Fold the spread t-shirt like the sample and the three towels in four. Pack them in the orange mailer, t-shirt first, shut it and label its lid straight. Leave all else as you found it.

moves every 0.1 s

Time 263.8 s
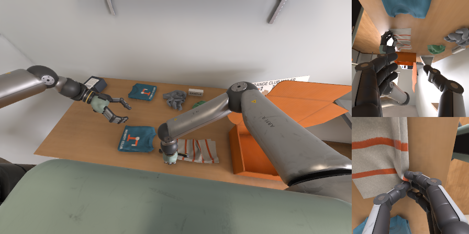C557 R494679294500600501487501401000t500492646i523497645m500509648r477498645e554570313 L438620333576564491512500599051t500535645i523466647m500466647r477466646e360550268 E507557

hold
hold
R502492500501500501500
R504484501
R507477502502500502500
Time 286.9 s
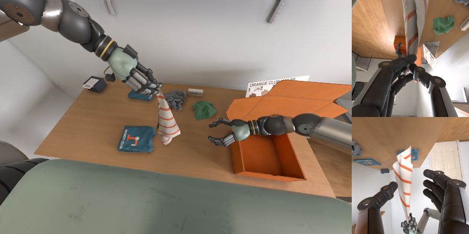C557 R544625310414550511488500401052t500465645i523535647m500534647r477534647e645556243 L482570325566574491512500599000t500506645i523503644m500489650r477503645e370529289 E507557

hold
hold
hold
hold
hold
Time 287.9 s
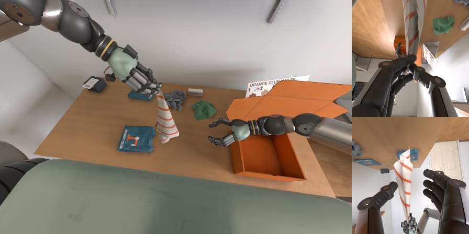C557 R544625310414550511488500401052t500465645i523535647m500534647r477534647e645556243 L482570325566574491512500599000t500506645i523503644m500489650r477503645e370529289 E507557

hold
hold
hold
hold
hold
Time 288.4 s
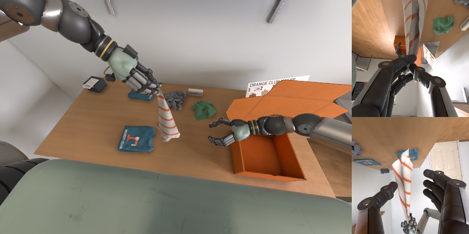C557 R544625310414550511488500401052t500465645i523535647m500534647r477534647e645556243 L482570325566574491512500599000t500506645i523503644m500489650r477503645e370529289 E507557

hold
hold
hold
hold
hold
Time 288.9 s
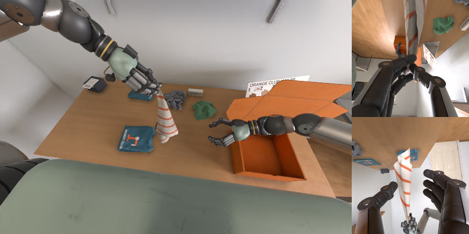C557 R544625310414550511488500401052t500465645i523535647m500534647r477534647e645556243 L482570325566574491512500599000t500506645i523503644m500489650r477503645e370529289 E507557

hold
hold
hold
hold
hold
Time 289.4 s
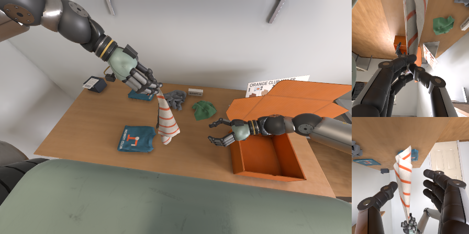C557 R544625310414550511488500401052t500465645i523535647m500534647r477534647e645556243 L482570325566574491512500599000t500506645i523503644m500489650r477503645e370529289 E507557

hold
hold
hold
hold
hold
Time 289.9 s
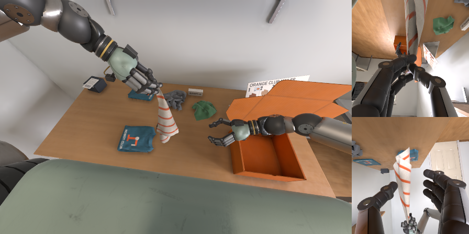C557 R544625310414550511488500401052t500465645i523535647m500534647r477534647e645556243 L482570325566574491512500599000t500506645i523503644m500489650r477503645e370529289 E507557

hold
hold
hold
hold
hold
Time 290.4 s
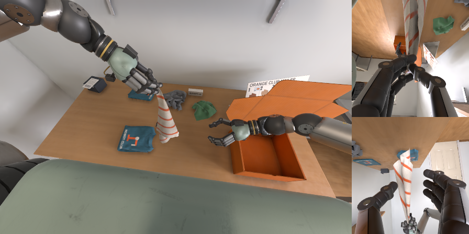C557 R544625310414550511488500401052t500465645i523535647m500534647r477534647e645556243 L482570325566574491512500599000t500506645i523503644m500489650r477503645e370529289 E507557

hold
hold
hold
hold
hold
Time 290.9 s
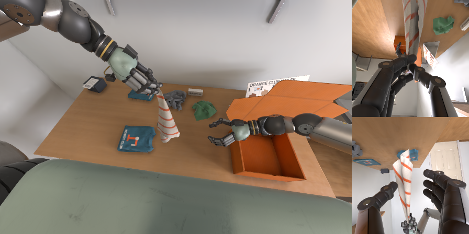C557 R544625310414550511488500401052t500465645i523535647m500534647r477534647e645556243 L482570325566574491512500599000t500506645i523503644m500489650r477503645e370529289 E507557

hold
hold
hold
hold
hold
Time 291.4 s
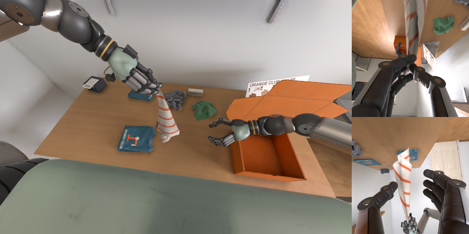C557 R544625310414550511488500401052t500465645i523535647m500534647r477534647e645556243 L482570325566574491512500599000t500506645i523503644m500489650r477503645e370529289 E507557

hold
hold
hold
hold
hold
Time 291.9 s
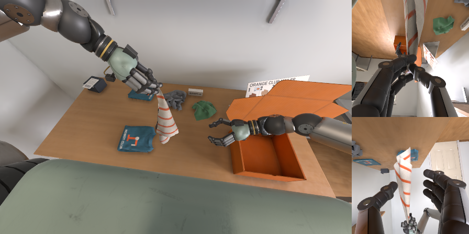C557 R544625310414550511488500401052t500465645i523535647m500534647r477534647e645556243 L482570325566574491512500599000t500506645i523503644m500489650r477503645e370529289 E507557

hold
hold
hold
hold
hold
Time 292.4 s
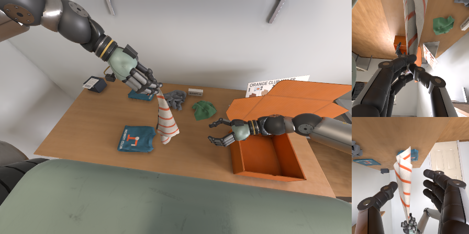C557 R544625310414550511488500401052t500465645i523535647m500534647r477534647e645556243 L482570325566574491512500599000t500506645i523503644m500489650r477503645e370529289 E507557

hold
hold
hold
hold
hold
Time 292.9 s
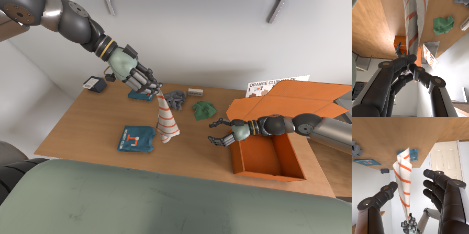C557 R544625310414550511488500401052t500465645i523535647m500534647r477534647e645556243 L482570325566574491512500599000t500506645i523503644m500489650r477503645e370529289 E507557

hold
hold
hold
hold
hold
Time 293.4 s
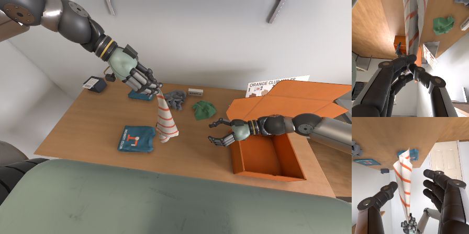C557 R544625310414550511488500401052t500465645i523535647m500534647r477534647e645556243 L482570325566574491512500599000t500506645i523503644m500489650r477503645e370529289 E507557

hold
hold
hold
hold
hold
